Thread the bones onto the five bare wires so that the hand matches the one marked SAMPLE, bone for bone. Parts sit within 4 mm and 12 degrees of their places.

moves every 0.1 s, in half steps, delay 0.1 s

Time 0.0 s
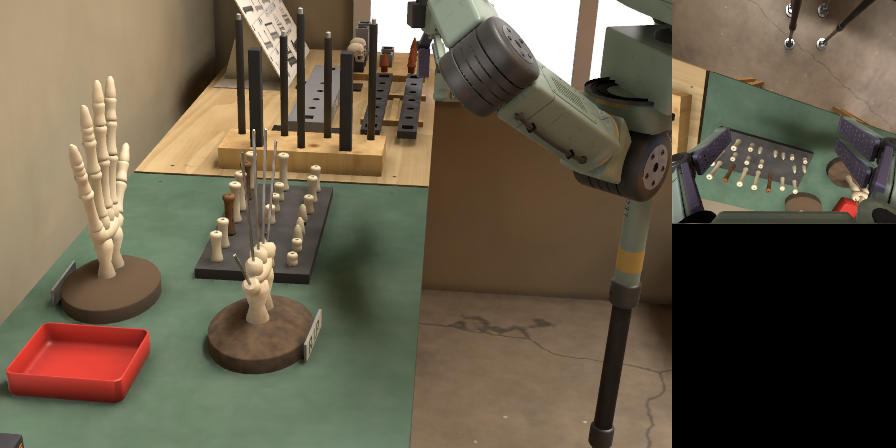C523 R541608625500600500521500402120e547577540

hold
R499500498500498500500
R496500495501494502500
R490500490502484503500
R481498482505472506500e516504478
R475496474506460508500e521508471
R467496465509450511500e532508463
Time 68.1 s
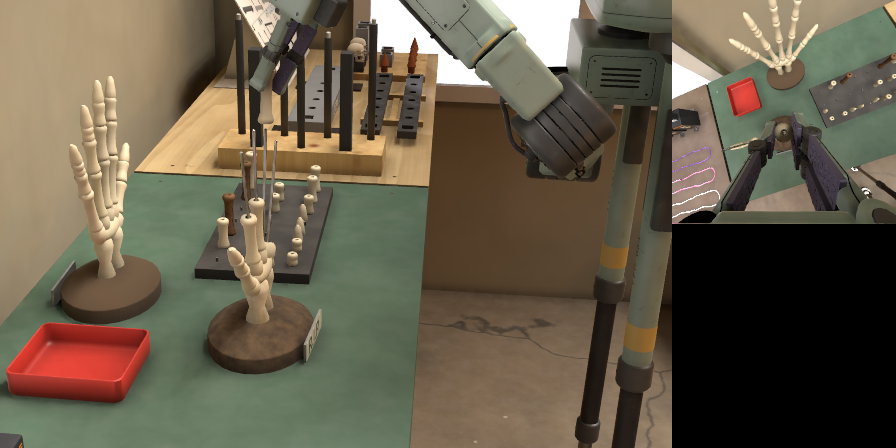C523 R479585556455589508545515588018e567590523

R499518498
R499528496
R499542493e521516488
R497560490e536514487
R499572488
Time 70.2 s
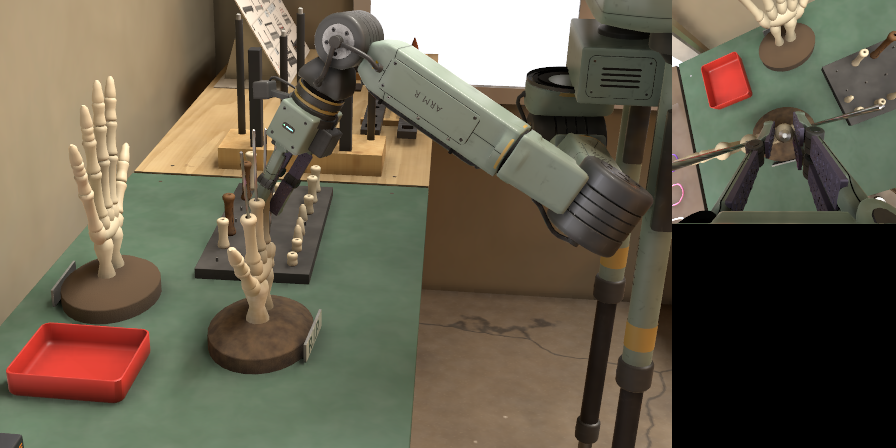C523 R477625550455589508545515588023e579612515

R502462506
R502442509
R503424510
R503408513
R502400519
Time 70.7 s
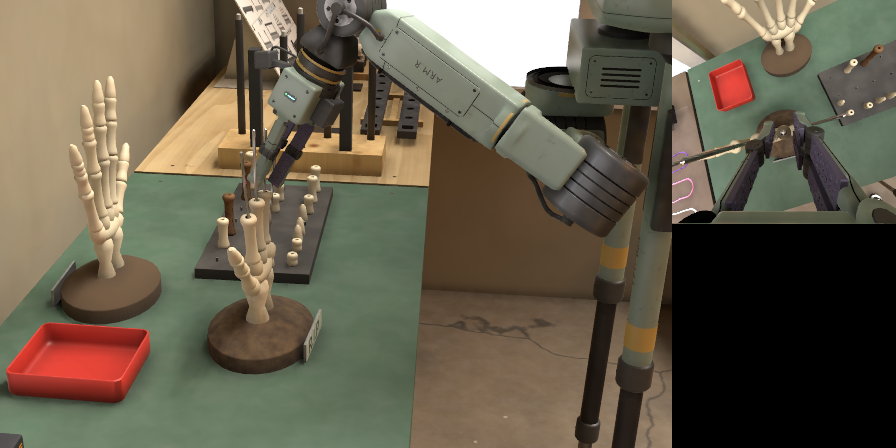C523 R478613552455589508545515588023e577605516

R500404533
R499418547500498500508
R494452573500494500500
R488484598501490502500
R485508608503488500500
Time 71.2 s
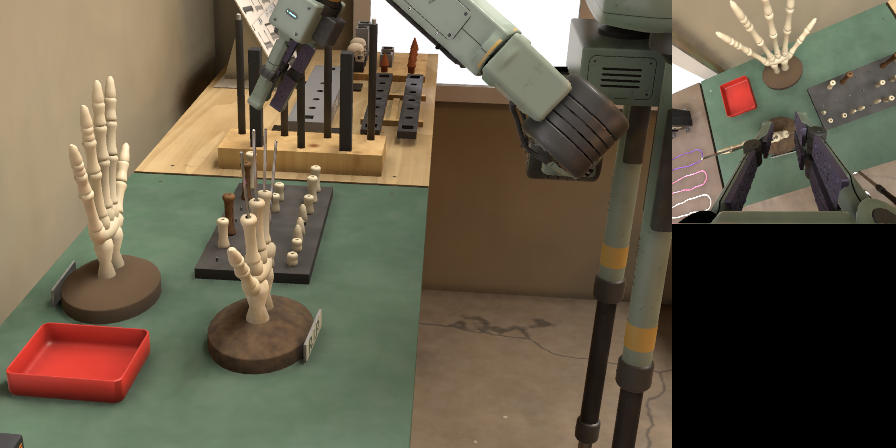C523 R478591563455589507543515589030e570589523

R486518605504488499500e448486521
R486524605506486501500e435500521
R486528605504486502500e440492527
R487532604504484502500e446482535
R488532601506484501500e433496537
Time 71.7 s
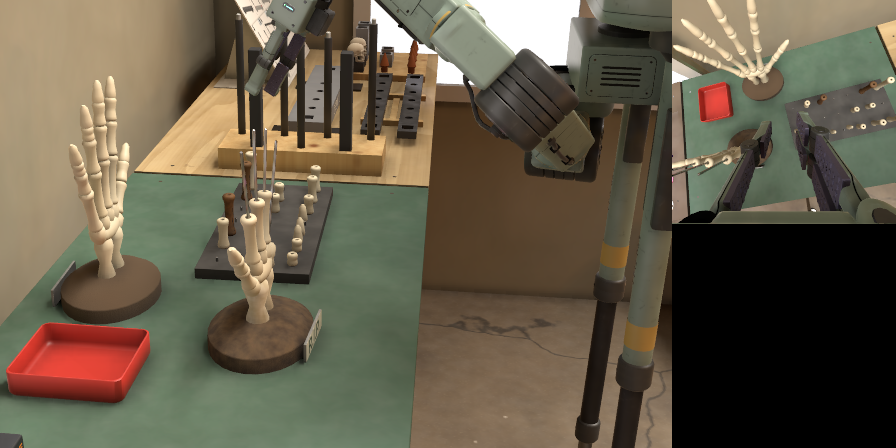C523 R474596591454589504532512594031e556583530

R486534602506484501500e422504543
R485536601506484501500e419510549
R488538601506484501500e424504555
R488542601506484501500e433496560
R487542597504484502500e428510564
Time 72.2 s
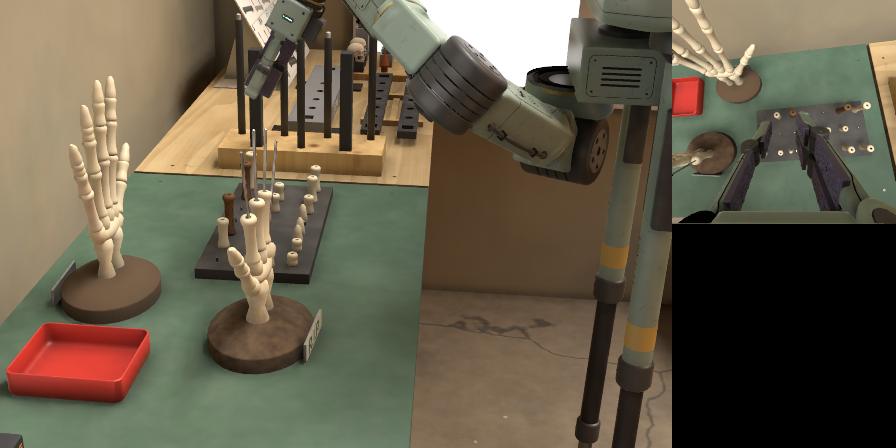C523 R471605619454589501517508598031e536583542

R487544597504484502500e427514570
R486548595506484501500e441504571
R487550597506484501500e451496577
R488552595506484501500e452504578
R487556594504486502500e442532581
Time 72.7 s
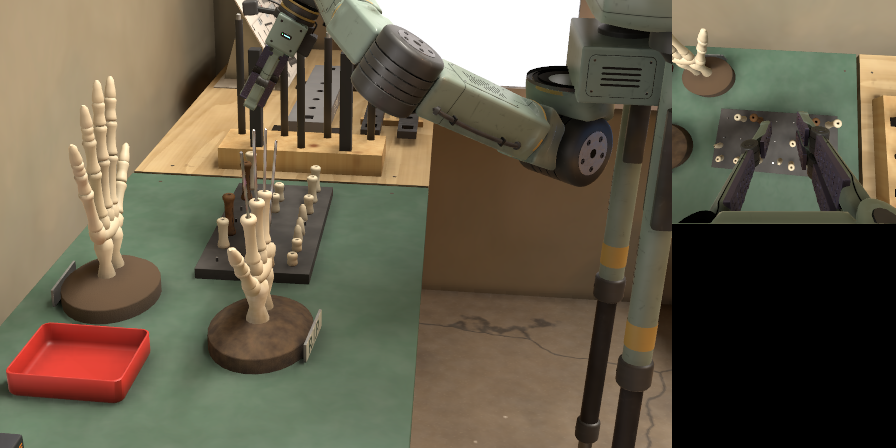C523 R467618645454588497501504600031e519584562

R488560588504486502500e445542579
R489564583506488501500e457534575
R491568573504490502500e468528566
R492566557503492500500
R496558537503496500500
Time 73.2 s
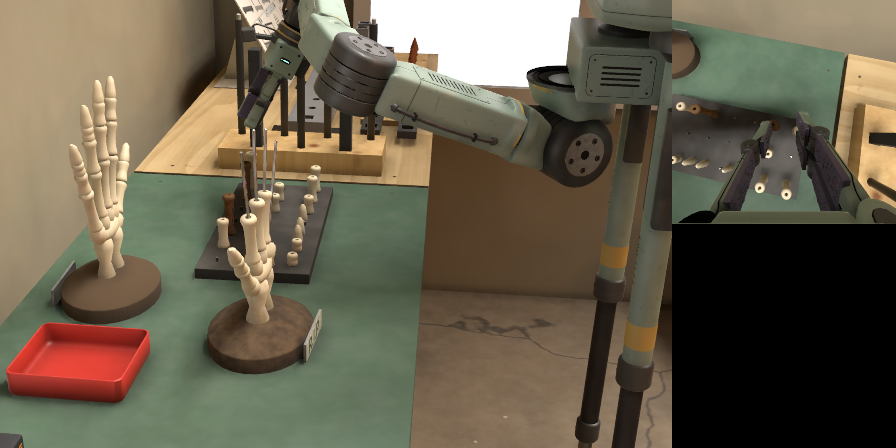C523 R464634668453588494489501599031e507591583

R498546520
R499528506
hold
R500500500
hold
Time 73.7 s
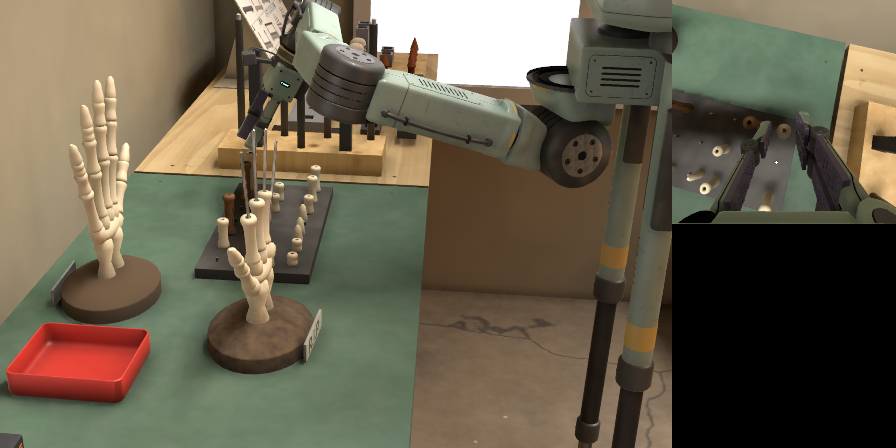C523 R464644673453588494487500599031e504596588

R500502500
R497518500500498500500
R497536500
R497546500
R499544498
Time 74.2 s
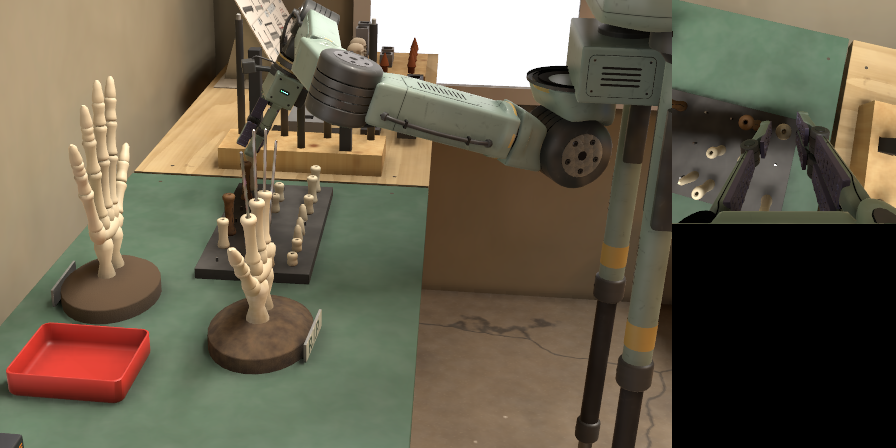C523 R463648673453588493486500599031e504598588

R500530500
R500514500
hold
R500502500
R500500500500500500479
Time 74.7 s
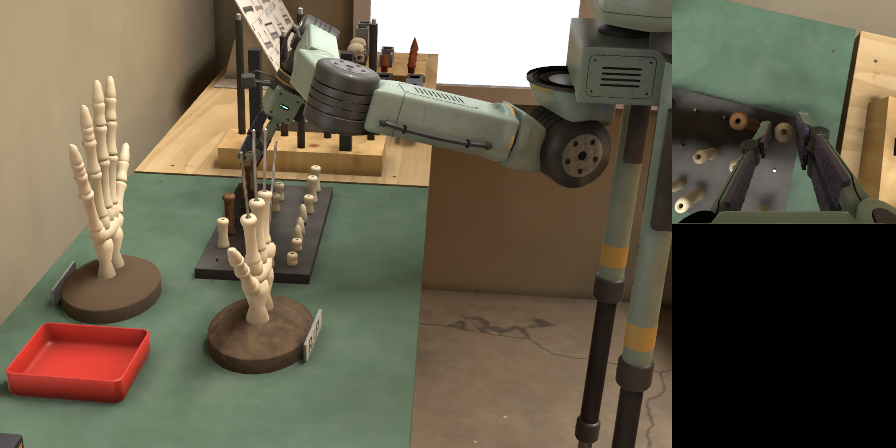C523 R463655673453588493486500599031e503601588

hold
R500500500
hold
hold
hold
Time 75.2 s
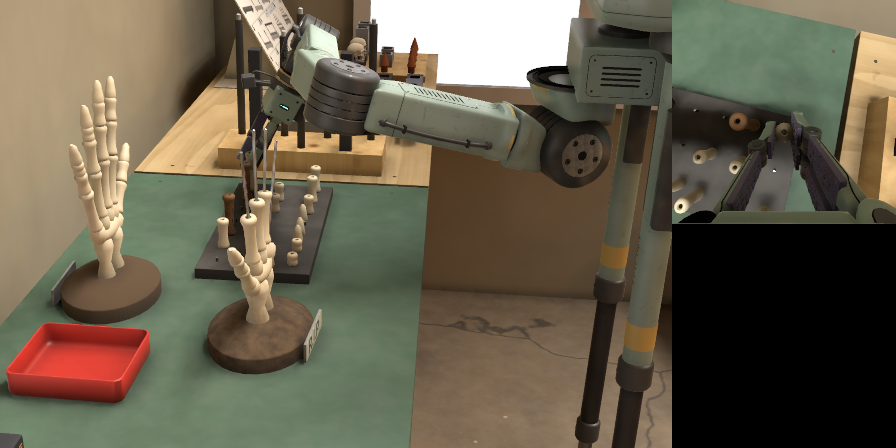C523 R463655673453588493486500599018e503601588

R500498500
R500486500
R500468500
R502448496
R501432492498500501500
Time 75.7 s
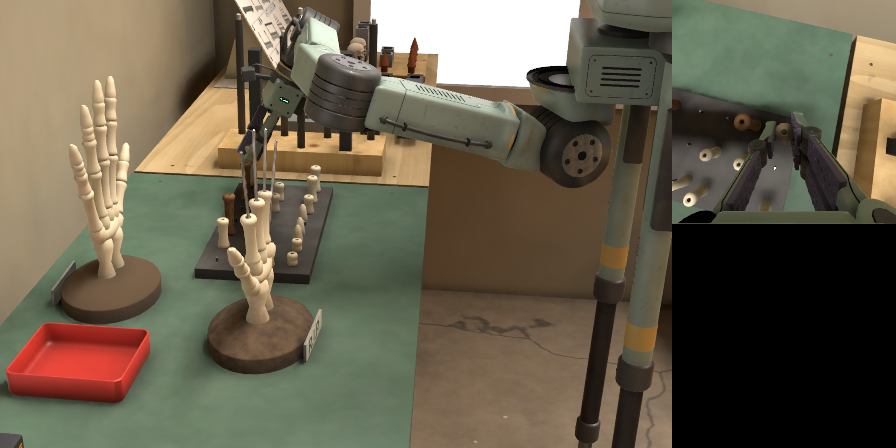C523 R463650673453588493486500599018e503599588

R501416479496498501500
R503406468493498501500
R504408454491498502500
R504412441488498501500
R506418429488498501500
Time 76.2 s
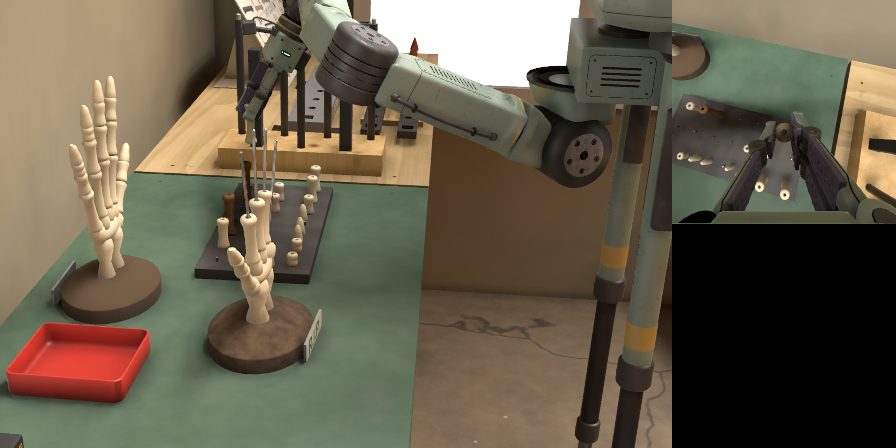C523 R464627665452587488485505599018e508588584

R508426423488498501500
R509432414487498503500e535472450
R509440411487498503500
R508448407487498503500
R510450403487496503500
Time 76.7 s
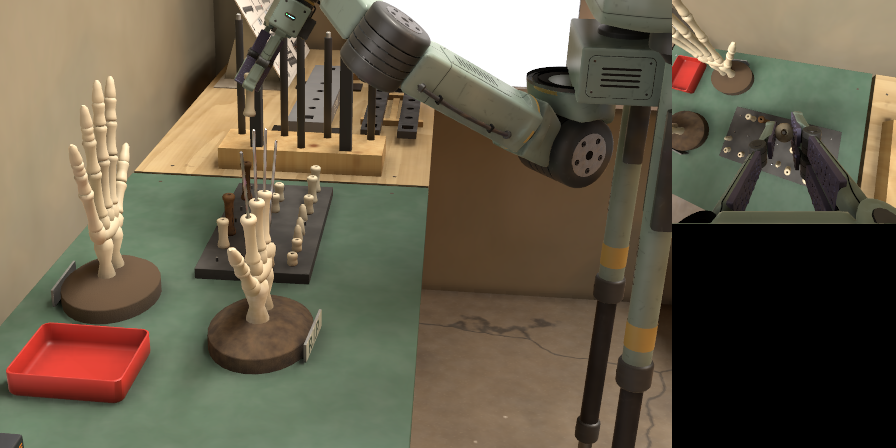C523 R466610645451585480484514598018e517579572

R509456401487496503500
R511460400487498503500
R511464397488498501500e546498439
R513468396488498501500e546502441
R513472393487496500500e550504441
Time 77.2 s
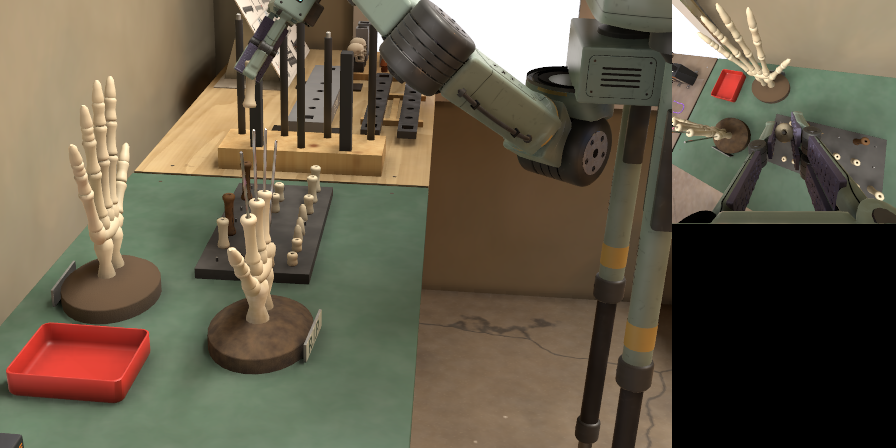C523 R469597616449580469482525595018e530575556

R513476396488498501500e552506444
R515478392488498501500e557512443
R516482394488498501500
R516488404491498502500
R517494411491498502500
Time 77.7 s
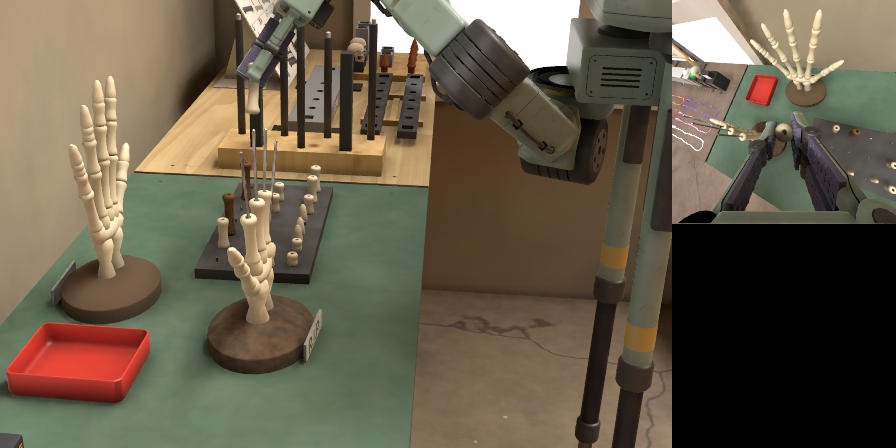C523 R473592590448576462480533592018e544578540

R517500428
R515504450e543508474
R507504474e529498488
hold
R500500500
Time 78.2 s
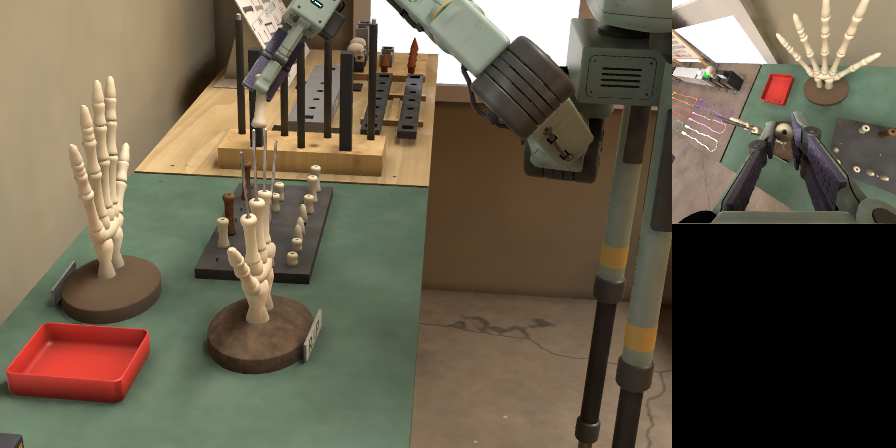C523 R476591574448574458479536591018e556581531

hold
R503502500
R517504502
R530508502501500502500
R528510501
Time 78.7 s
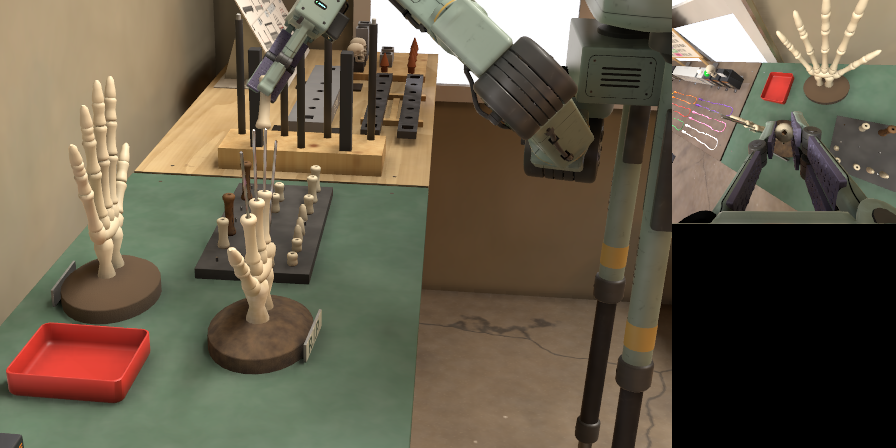C523 R478592574448574458479536591018e557581531

R520512500
R509514498
R503514498
R499514496
R498518491
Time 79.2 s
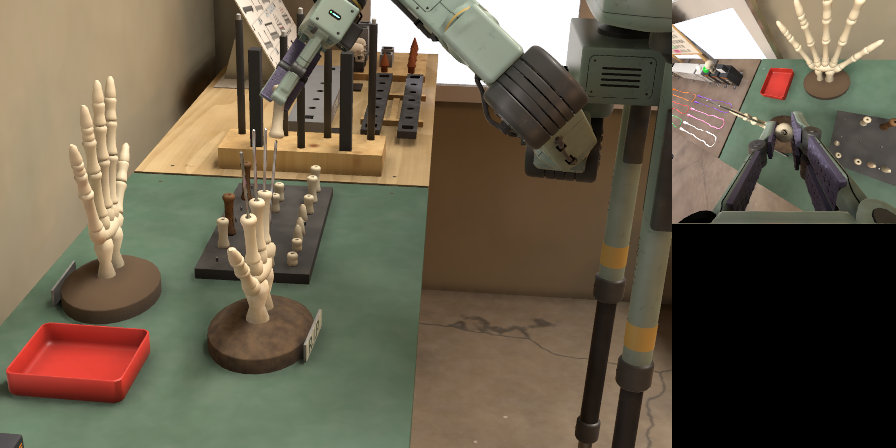C523 R482595574447574459479536591018e560583528

R497528487501494502500e515502493
R496540482501486504500e516498495
R497552480502478509500e508506494
R494562477503472513500
R493564475503468513500e502502499
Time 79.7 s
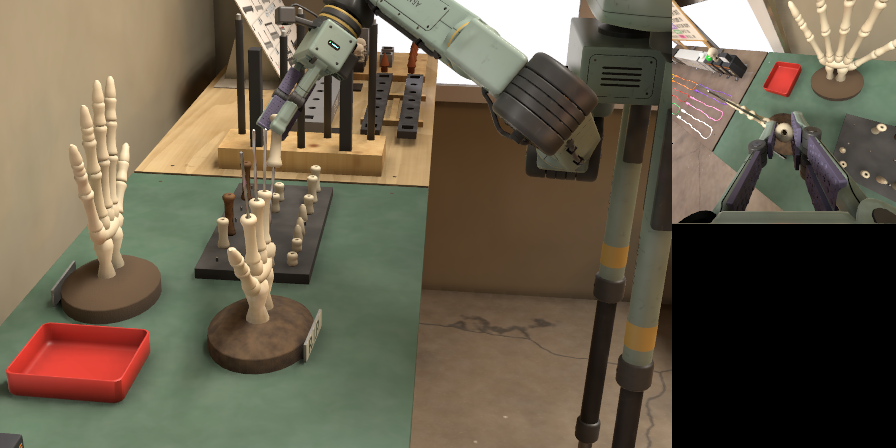C523 R481604570449573454469534589018e562585527

R495566474503466513500e501496502
R496564475503468513500
R494562477503468513500
R496554478502476509500
R496544482501484507500
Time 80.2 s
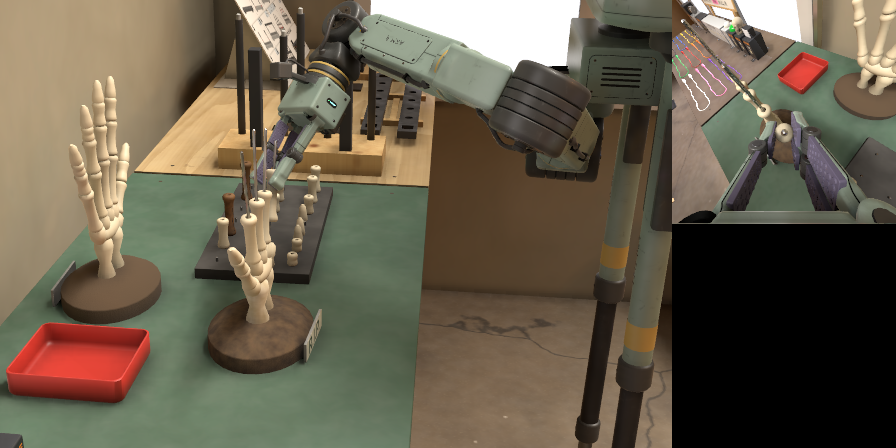C523 R480623562457568440438525574018e561586526

R497528490
R499512496
R500504500
hold
hold
R500502500500500500510
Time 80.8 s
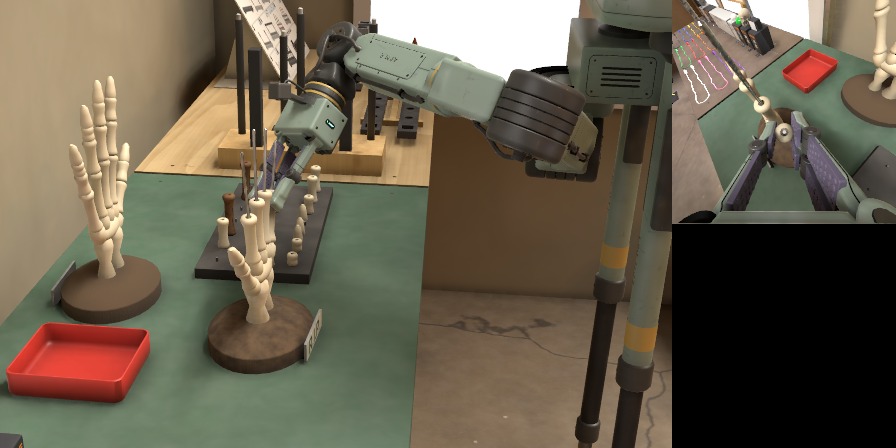C523 R479628560458567438434524571018e560588526

R500502500500500500506
hold
hold
R500490503500502497500
R502474509500504497500
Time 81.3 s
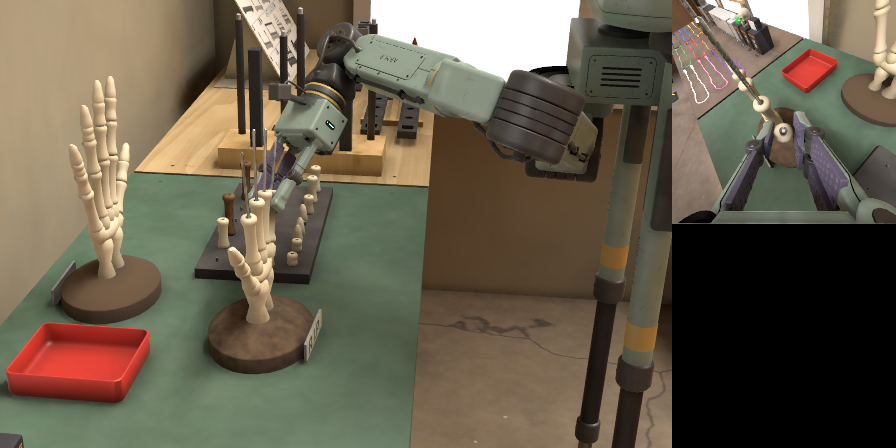C523 R479629560458567439434524571024e560588526

R504458518499512496500
R506446521498522491500
R506438523497530487500
R505434526496534485500e508500497
R504436528497532487500e498506497
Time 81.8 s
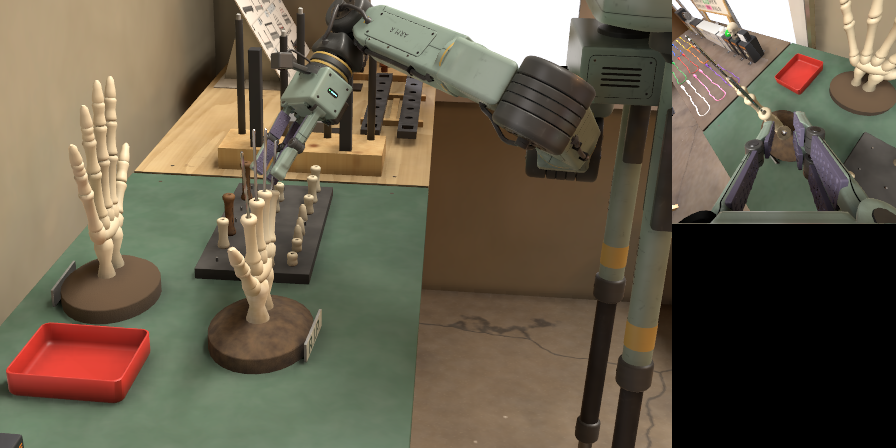C523 R480619564455569443444528578024e562585527

R502436529497530487500
R489450541501528492500
R466482567506520498500
R447514582510516503505
R444534584512518503500
